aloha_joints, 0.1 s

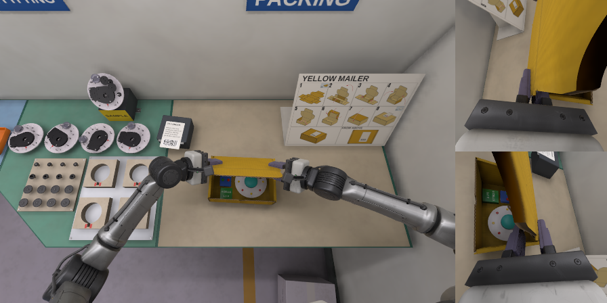R joints 5 59 -47 120 41 -19 -40, 380 -199 162, 53 66 -54, 81 -20 54, 25. L joints 20 23 -47 102 65 -50 -83, 433 -17 167, 14 -83 -54, -81 22 -55, 7. Torso joints 510. Base. Head -11 69. Camera 215 -11 834, 36 -7 -93, -20 -98 0
[0.350, 0.403, -0.828, 1.774, 1.139, -0.881, -1.445, 0.07, 0.081, 1.022, -0.828, 2.093, 0.708, -0.333, -0.698, 0.27, 0.510, 0.000, 0.000, 0.000, -0.199, 1.198]

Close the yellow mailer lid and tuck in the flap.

[0.273, 0.428, -0.831, 1.798, 1.117, -0.728, -1.594, 0.00, -0.093, 0.943, -0.703, 2.086, 0.463, -0.271, -0.716, 0.26, 0.510, 0.000, 0.000, 0.000, -0.202, 1.197]
